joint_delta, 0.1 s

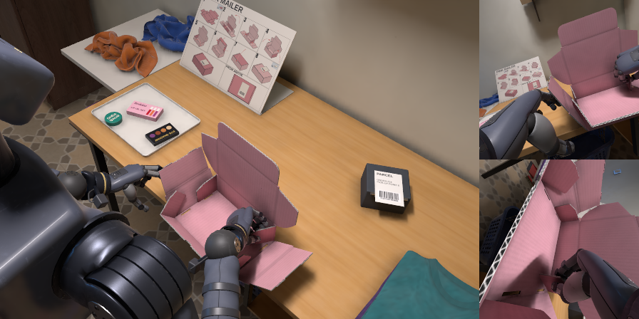R joints -5 23 -28 117 -7 -52 -23, 470 -166 823, 51 -41 -76, 63 78 1, 0, tips 16 38 124, 21 50 124, 4 49 124, -12 50 120, -28 49 109. L joints -2 50 -50 124 -32 -35 92, 404 113 850, 36 -42 -84, -90 7 -42, 73, tips 15 -3 125, 24 -91 125, 6 -91 125, -10 -40 66, -22 -39 60. Torso joints 752. Base. Camera -72 -449 1752, 58 37 -73, 57 -82 4

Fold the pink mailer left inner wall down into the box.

R499501502487505508503500t510527488i499491497m501485491r500499499l500500500 L472409487511431375458500t500500500i500500500m500501500r500500501l500499500 B500500500
